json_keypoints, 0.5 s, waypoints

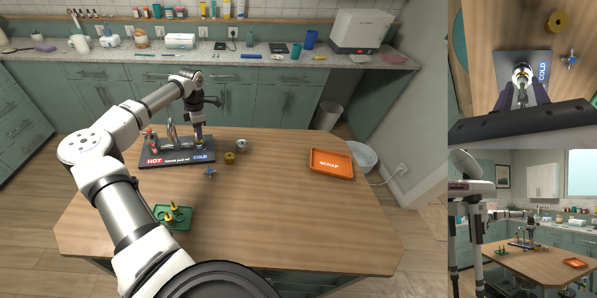R 842 49 951, 1 -1 -100, -97 -26 -1, 38. Base. Head -4 46. Camera 251 -6 1460, 70 -5 -72, -8 -100 0
{"arm": {"points": [840.7, 49.8, 1071.0, 869.5, 56.4, 951.2, 813.9, 41.7, 950.8]}, "base": [0.0, 0.0, 0.000], "head": [-0.078, 0.798]}

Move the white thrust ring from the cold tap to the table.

{"arm": {"points": [840.7, 49.9, 1071.4, 860.0, 53.9, 951.5, 823.5, 44.3, 951.3]}}
